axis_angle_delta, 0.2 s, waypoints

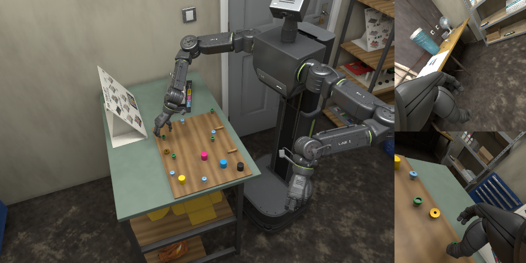R 606 -227 87, -1 -1 -100, 100 4 -1, 51, tips 13 7 105, 20 71 105, 6 71 105, -9 34 55, -18 33 50. L 471 482 229, 0 -1 -100, -83 -56 0, 39, tips 13 -13 104, 19 -64 105, 5 -65 105, -9 -34 56, -18 -33 50. Base. Camera 993 828 1127, -35 -64 -69, -84 54 -7

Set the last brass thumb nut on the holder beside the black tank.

right position: 3.2 5.3 -1.7; rotation: 0.01 -0.03 1.00 11.0; gripper: 5.1; thumb: -0.1 0.0 0.0; index: 0.0 0.0 0.0; middle: 0.0 0.0 0.0; ring: 0.0 0.0 -0.1; little: 0.0 0.0 0.0
left position: 0.0 0.0 0.0; rotation: -0.99 -0.10 -0.13 0.1; gripper: 3.9; thumb: 0.0 0.0 0.0; index: 0.0 0.0 0.0; ring: 0.0 0.0 0.0; little: 0.0 0.0 -0.1
base: 0.0 0.0 0.0
